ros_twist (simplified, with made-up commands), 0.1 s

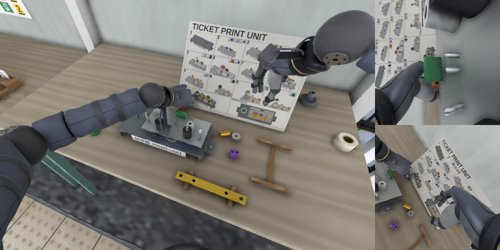R 510 -209 1051, 0 0 -100, 98 17 0, 34, tips 15 22 125, 24 71 126, 7 71 125, -10 40 66, -21 40 59. L 653 22 877, 59 18 -79, -29 96 0, 22, tips 15 -29 125, 24 -67 125, 6 -66 126, -10 -40 66, -21 -39 60. Base. Head 0 50. Camera 139 -11 1375, 64 1 -77, 0 -100 -1

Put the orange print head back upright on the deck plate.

right_twist: {linear: {x: 0.000, y: 0.000, z: 0.000}, angular: {x: 0.00, y: 0.00, z: 0.00}}
right_gripper: {position: 0.034}
right_thumb: {thumb_x: 0.000, thumb_y: 0.000, thumb_z: 0.000}
right_index: {index_x: 0.000, index_y: 0.000, index_z: 0.000}
right_middle: {middle_x: 0.000, middle_y: 0.000, middle_z: 0.000}
right_ring: {ring_x: 0.000, ring_y: 0.000, ring_z: 0.000}
right_little: {little_x: 0.000, little_y: 0.000, little_z: 0.000}
left_twist: {linear: {x: 0.000, y: 0.000, z: 0.000}, angular: {x: 0.00, y: 0.00, z: 0.00}}
left_gripper: {position: 0.004}
left_thumb: {thumb_x: 0.000, thumb_y: 0.000, thumb_z: 0.000}
left_index: {index_x: 0.000, index_y: 0.013, index_z: 0.000}
left_middle: {middle_x: 0.000, middle_y: 0.000, middle_z: 0.000}
left_ring: {ring_x: 0.000, ring_y: 0.000, ring_z: 0.000}
left_little: {little_x: 0.000, little_y: 0.000, little_z: 0.000}
cmd_vel: {linear: {x: 0.000, y: 0.000}, angular: {z: 0.00}}
head: {pan: 0.00, tilt: 0.00}
